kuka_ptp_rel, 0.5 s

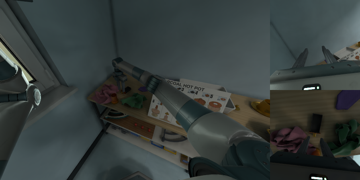R joints 74 10 -62 48 -119 98 92, 787 -126 63, 0 0 -100, -86 -51 1, 46. L joints 83 8 -14 121 -119 92 14, 551 -11 668, 55 -83 -7, -82 -53 -23, 64. Torso joints 664. Base. Camera 137 -28 618, 71 -25 -66, -33 -94 0

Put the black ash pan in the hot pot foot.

R: PTP_REL {A1 -1.12, A2 -0.63, A3 -0.56, A4 -2.70, A5 -0.58, A6 -2.47, A7 -1.38}
R: GRIP(40.9)
